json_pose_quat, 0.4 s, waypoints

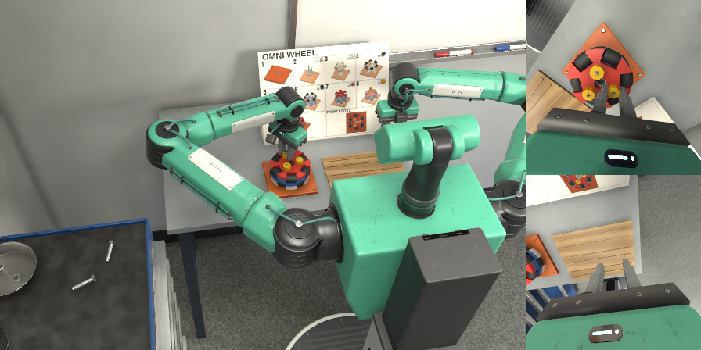R 495 -133 155, 1 0 -100, 0 -100 0, 35. L 522 177 89, 0 0 -100, 80 60 0, 21. Base. Camera -615 450 1362, 64 -11 -76, -17 -99 1
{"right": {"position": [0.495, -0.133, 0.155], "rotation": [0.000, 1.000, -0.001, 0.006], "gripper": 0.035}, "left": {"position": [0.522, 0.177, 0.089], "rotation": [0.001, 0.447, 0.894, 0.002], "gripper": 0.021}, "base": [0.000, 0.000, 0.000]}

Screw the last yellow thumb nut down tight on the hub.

{"left": {"position": [0.522, 0.178, 0.090], "rotation": [0.000, 0.123, 0.992, 0.001], "gripper": 0.036}}
